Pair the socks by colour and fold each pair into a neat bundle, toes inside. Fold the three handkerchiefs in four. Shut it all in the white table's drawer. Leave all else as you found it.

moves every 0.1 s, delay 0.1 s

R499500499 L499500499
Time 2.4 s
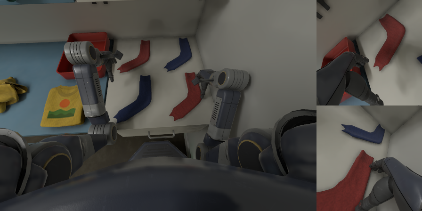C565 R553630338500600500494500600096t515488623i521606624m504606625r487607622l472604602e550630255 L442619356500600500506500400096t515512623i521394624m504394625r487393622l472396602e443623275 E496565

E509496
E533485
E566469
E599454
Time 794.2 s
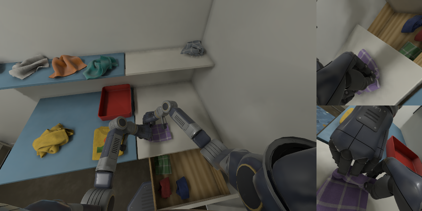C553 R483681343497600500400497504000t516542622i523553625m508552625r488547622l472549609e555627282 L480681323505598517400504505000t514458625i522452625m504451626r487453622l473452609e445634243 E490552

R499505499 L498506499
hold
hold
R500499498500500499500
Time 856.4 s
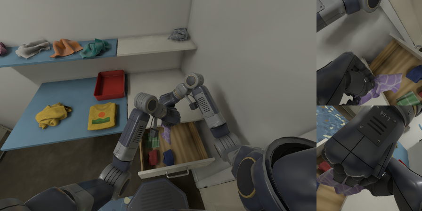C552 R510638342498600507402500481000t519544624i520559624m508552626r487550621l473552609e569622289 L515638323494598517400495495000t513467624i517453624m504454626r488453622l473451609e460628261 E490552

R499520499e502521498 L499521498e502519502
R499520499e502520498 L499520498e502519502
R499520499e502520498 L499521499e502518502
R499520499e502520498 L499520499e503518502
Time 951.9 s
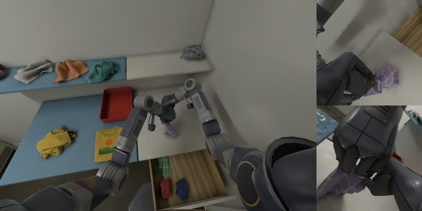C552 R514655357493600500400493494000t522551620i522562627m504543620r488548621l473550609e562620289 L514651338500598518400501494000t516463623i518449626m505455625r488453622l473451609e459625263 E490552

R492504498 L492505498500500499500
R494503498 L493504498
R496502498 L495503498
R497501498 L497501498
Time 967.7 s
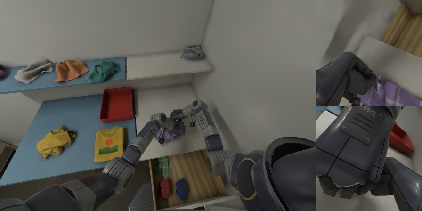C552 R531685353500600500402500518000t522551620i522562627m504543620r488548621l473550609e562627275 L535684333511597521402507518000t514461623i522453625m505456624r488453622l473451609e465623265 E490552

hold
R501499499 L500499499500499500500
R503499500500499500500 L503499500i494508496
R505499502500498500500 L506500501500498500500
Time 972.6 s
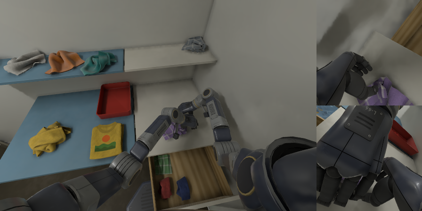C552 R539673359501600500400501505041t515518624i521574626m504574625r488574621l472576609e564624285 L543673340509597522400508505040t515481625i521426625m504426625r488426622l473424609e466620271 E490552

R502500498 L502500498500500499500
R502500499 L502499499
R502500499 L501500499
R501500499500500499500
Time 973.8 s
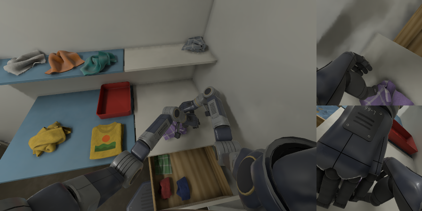C552 R541671359502600500400502505040t515519624i521574625m504574625r488575621l472576609e564624285 L545670340510597522401509505040t515481625i521426625m504426625r488425622l473424609e467619271 E490552

R499483501500501501500 L497483499
R498486501500503501500 L496484498499500501500
R498489502500505501500 L492485496499499502500
R498491503499507501500 L488487495499499502500
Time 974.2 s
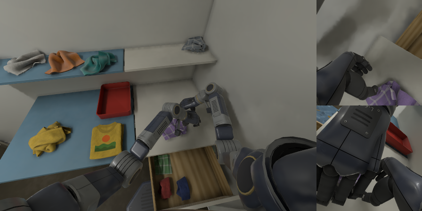C552 R541664360501600500400501508040t515519624i521574625m504574625r488575621l472576609e565623286 L544663340509597522400508504040t515481625i521426625m504426625r488425622l473424609e466619271 E490552

R497492504499507501500 L483489494499499502500
R497493505500507501500 L480490493499499502500
R497494505500507502500 L478491492498499503500
R497495505499507502500 L476492492
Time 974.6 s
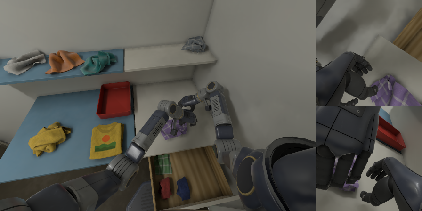C552 R540661363499600499402499519040t515519624i521574625m504574625r488575621l472576609e564623286 L536658337505598520400505503040t515481625i521426625m504426625r488425622l473424609e463622269 E490552

R496495505499507501500 L476492493499500502500
R496495505500507501500 L476493493499499503500
R497495504500507501500 L477494494499499502500
R497495504500507501500 L478495495499500501500
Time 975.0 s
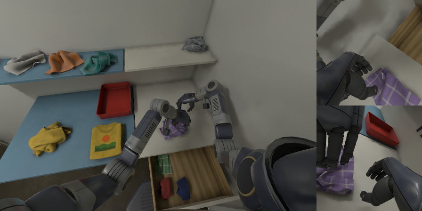C552 R539659365497600498404497528040t515519624i521574625m504574625r488575621l472576609e564623287 L527655335502598519400502501040t515481625i521426625m504426625r488425622l473424609e459625267 E490552

R496495503500506501500 L478495496499500501500
R496495503500506500500 L479495495
R496495503500506500500 L479495495
R495496503500505500500 L479496495
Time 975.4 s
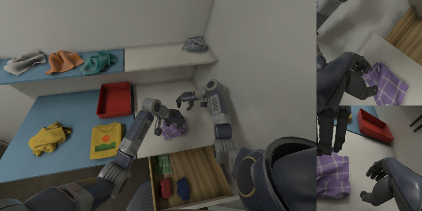C552 R537657368495600498408497539040t515519624i521574625m504574625r488575621l472576609e563623287 L517653333501598518400500501040t515481625i521426625m504426625r488425622l473424609e455627264 E490552

R495496503500505500500 L478496495
R495496502501506500500 L478497495
R496497501501506500500 L480497496
R496497502500505500500 L482498496
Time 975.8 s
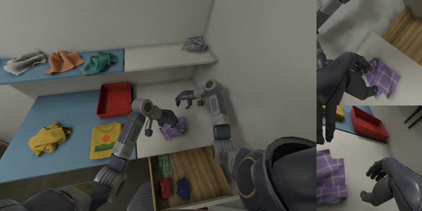C552 R536655369495600499411496546040t515519624i521574625m504574625r488575621l472576609e562624286 L508651332501598518400500501040t515481625i521426625m504426625r488425622l473424609e452629261 E490552

R496497501500503499500 L485499496
R497498500500502499500 L488500497
R498499499500502500500 L493500498
hold
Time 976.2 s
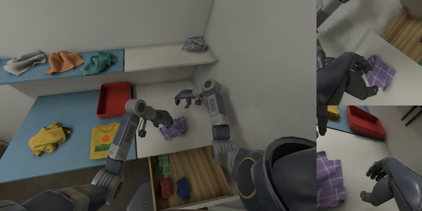C552 R534654371496600499414497551040t515519624i521574625m504574625r488575621l472576609e561624286 L501651331501598518400500501040t515481625i521426625m504426625r488425622l473424609e450630259 E490552

hold
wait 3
L500500499
hold
hold
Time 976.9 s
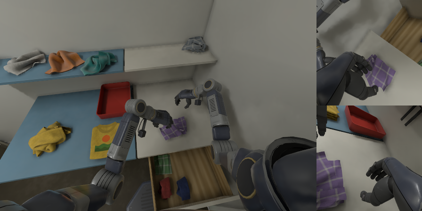C552 R534654370495600499414497551040t515519624i521574625m504574625r488575621l472576609e561624286 L502651331500598518400500501040t515481625i521426625m504426625r488425622l473424609e450630259 E490552

hold
Lt498515499i501508501m500509501r499510501l500494500
Lt497516499
Li500508501m500510501r500511500l500495500
Li499509499m500509499r501508499
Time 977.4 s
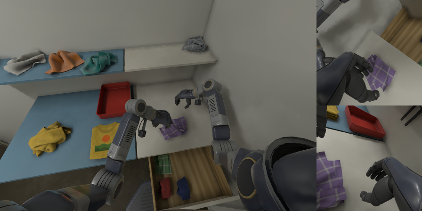C552 R534654370495600499414497551040t515519624i521574625m504574625r488575621l472576609e561624286 L502651331500598518400500501046t513494624i522432626m504433626r487434623l472418609e450630259 E490552

Lt500502500m500506499
Li500505499
hold
hold
hold
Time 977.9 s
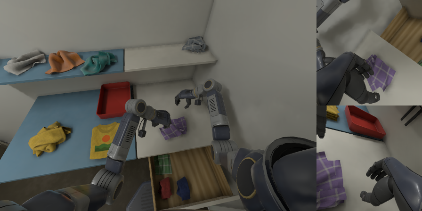C552 R534654370495600499414497551040t515519624i521574625m504574625r488575621l472576609e561624286 L502651331500598518400500501042t513497624i521440625m504440625r488440622l472417609e450630259 E490552

L503501501500499500500
L506503504499499500500
L509504506498499500500
L511505507498498499500
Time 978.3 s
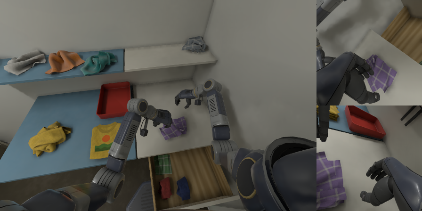C552 R534654371495600499414497551040t515519624i521574625m504574625r488575621l472576609e561624286 L504652332500599516400500500042t513497624i521440625m504440625r488440622l472417609e450629261 E490552

L512506508498498499500
L512508508497498500500
L513509508497497500500
L512509508498497499500
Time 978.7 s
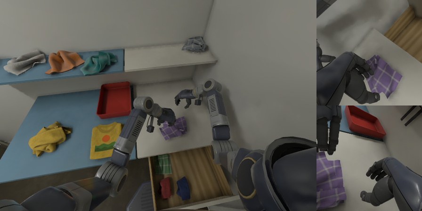C552 R534654371495600499414497551040t515519624i521574625m504574625r488575621l472576609e561624286 L510655336500599512400500497042t513497624i521440625m504440625r488440622l472417609e453627265 E490552

L511510507498498499500
L511510507497498499500
L510511505497497499500
L510511505498497500500
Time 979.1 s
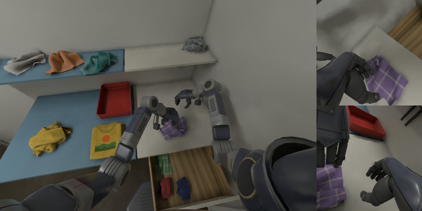C552 R534654370495600499414497551040t515519624i521574625m504574625r488575621l472576609e561624286 L515660340501600507400501493042t513497624i521440625m504440625r488440622l472417609e455624269 E490552

L509511504498498500500
L509511503498498499500
L508512502497498499500
L507512502497498499500
